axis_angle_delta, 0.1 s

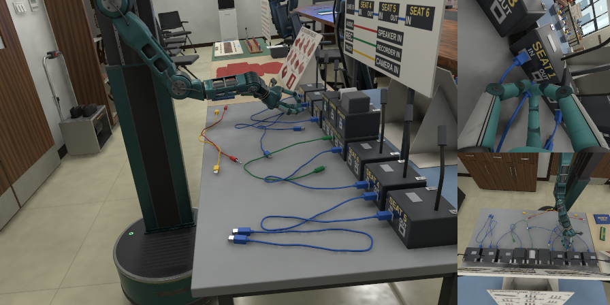R 43 621 40, 8 89 -45, 88 14 45, 4, tips 0 -15 151, 1 1 145, -13 8 151. Base. Camera 1369 215 508, -90 7 -43, 12 99 -10

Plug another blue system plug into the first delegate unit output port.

position: 0.0 0.7 0.0; rotation: 1.00 0.04 0.00 2.5; gripper: 1.6; thumb: -0.1 2.6 -1.7; index: -1.6 -0.8 -1.2; middle: 3.0 -2.2 -2.6
base: 0.0 0.0 0.0
